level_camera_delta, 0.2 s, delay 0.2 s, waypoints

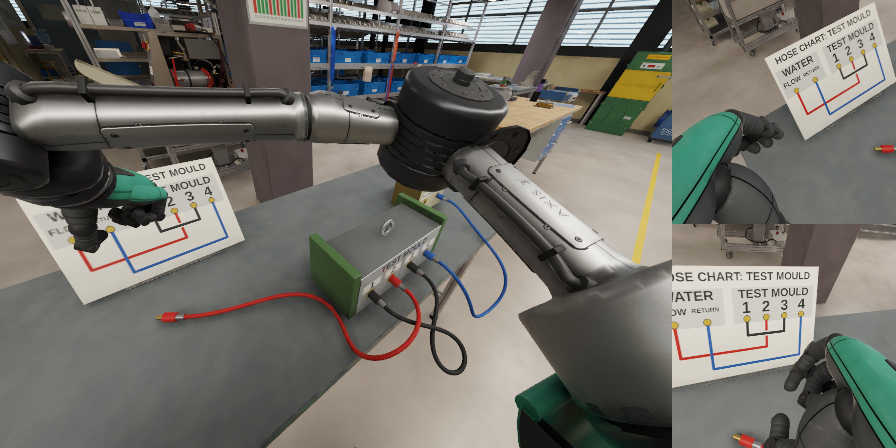R -305 220 241, -39 92 -3, -3 1 100, 12, tips 17 27 106, 17 66 108, 7 43 74, -10 40 66, -22 40 59. L -502 186 52, 35 92 17, 44 1 -90, 96, tips 15 12 123, 21 -106 124, 4 -106 126, -13 -106 122, -28 -105 102. Base. Camera 1314, 3 62 78, 100 -4 0

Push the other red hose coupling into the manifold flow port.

R500650498500500500501t500501500i500501500m500500500r500500500l500500500 L501500500500501500500t500499500i500500501m500501500r500501500l500500500 B500500500
